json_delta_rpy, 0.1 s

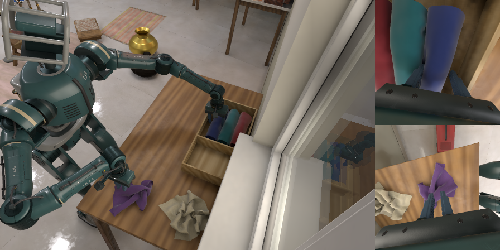R 410 -191 149, 0 0 -100, -100 0 0, 16. L 624 394 38, 12 0 -99, -99 1 -12, 61. Base. Camera 780 -563 1102, -21 62 -76, 92 39 6

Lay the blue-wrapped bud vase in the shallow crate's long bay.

{}
